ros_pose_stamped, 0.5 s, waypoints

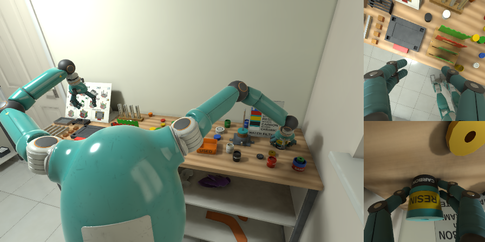R 271 -803 24, 43 -28 -86, 53 85 -1, 54, tips 0 -36 146, 12 35 147, -12 35 147. L 546 244 284, 25 -5 -97, -16 -99 1, 70, tips 0 44 145, 12 -43 146, -12 -43 146. Base. Camera -528 -148 708, 87 -11 -49, -16 -99 -6
right_pose: {position: {x: 0.2707, y: -0.8033, z: 0.0244}, orientation: {x: 0.265, y: 0.927, z: -0.078, w: 0.252}}
right_gripper: {position: 0.0541}
right_thumb: {thumb_x: 0.0000, thumb_y: -0.0362, thumb_z: 0.1456}
right_index: {index_x: 0.0115, index_y: 0.0345, index_z: 0.1466}
right_middle: {middle_x: -0.0115, middle_y: 0.0355, middle_z: 0.1469}
left_pose: {position: {x: 0.5456, y: 0.2445, z: 0.2836}, orientation: {x: 0.988, y: -0.080, z: 0.128, w: 0.014}}
left_gripper: {position: 0.0697}
left_thumb: {thumb_x: 0.0000, thumb_y: 0.0440, thumb_z: 0.1455}
left_index: {index_x: 0.0115, index_y: -0.0426, index_z: 0.1464}
left_middle: {middle_x: -0.0115, middle_y: -0.0428, middle_z: 0.1463}
base: {forward: 0.0000, left: 0.0000, turn_left: 0.000}

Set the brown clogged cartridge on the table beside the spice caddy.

right_pose: {position: {x: 0.2414, y: -0.7776, z: 0.0890}, orientation: {x: 0.265, y: 0.927, z: -0.078, w: 0.253}}
right_gripper: {position: 0.0739}
right_thumb: {thumb_x: 0.0000, thumb_y: -0.0463, thumb_z: 0.1456}
right_index: {index_x: 0.0115, index_y: 0.0452, index_z: 0.1466}
right_middle: {middle_x: -0.0115, middle_y: 0.0451, middle_z: 0.1469}
left_pose: {position: {x: 0.5456, y: 0.2446, z: 0.2837}, orientation: {x: 0.988, y: -0.080, z: 0.128, w: 0.014}}
left_gripper: {position: 0.0693}
left_thumb: {thumb_x: 0.0000, thumb_y: 0.0437, thumb_z: 0.1456}
left_index: {index_x: 0.0115, index_y: -0.0421, index_z: 0.1464}
left_middle: {middle_x: -0.0115, middle_y: -0.0423, middle_z: 0.1464}
base: {forward: 0.0000, left: -0.0001, turn_left: 0.000}
